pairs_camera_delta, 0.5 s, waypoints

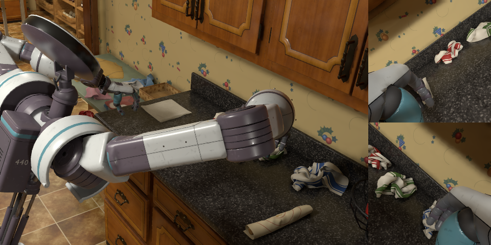R 326 98 1588, -6 87 49, 62 -35 70, 59, tips 21 18 154, 30 98 154, 6 98 155. L -259 -60 2012, 13 80 58, -84 40 -36, 39, tips 22 -29 153, 30 -87 154, 6 -89 154. Base. Camera 1957, 6 -88 -47

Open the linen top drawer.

R: position x=-1 y=-1 z=+0 rotation rx=+0.0 ry=+0.0 rz=-0.1 grip=+1 thumb thumb_x=+0 thumb_y=+0 thumb_z=+0 index index_x=+0 index_y=-1 index_z=+0 middle middle_x=+1 middle_y=+0 middle_z=+0 | L: position x=-64 y=+65 z=-6 rotation rx=+6.1 ry=+3.5 rz=-9.1 grip=-10 thumb thumb_x=+0 thumb_y=-4 thumb_z=+0 index index_x=+0 index_y=+3 index_z=+0 middle middle_x=+0 middle_y=+3 middle_z=-1 | base forward=+0 left=+0 turn_left=+0.0
